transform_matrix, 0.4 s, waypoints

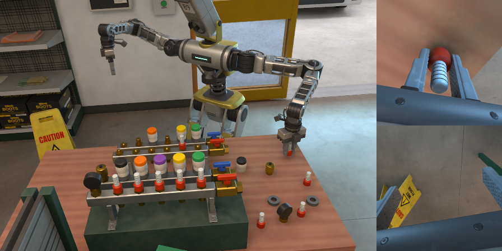R 321 -440 1099, 0 0 -100, 65 76 0, 110. L 234 537 875, 0 0 -100, -82 57 0, 28. Base. Camera 1384 872 1759, -67 -51 -54, -58 81 -5
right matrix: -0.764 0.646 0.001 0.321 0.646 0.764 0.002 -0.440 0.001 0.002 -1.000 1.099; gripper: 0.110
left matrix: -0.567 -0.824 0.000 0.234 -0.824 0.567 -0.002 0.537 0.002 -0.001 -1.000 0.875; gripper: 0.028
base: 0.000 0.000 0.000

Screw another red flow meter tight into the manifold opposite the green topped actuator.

right matrix: -0.764 0.646 0.001 0.320 0.646 0.764 0.003 -0.440 0.001 0.003 -1.000 1.099
left matrix: -0.326 -0.945 0.003 0.283 -0.945 0.326 0.000 0.485 -0.001 -0.003 -1.000 0.953; gripper: 0.000
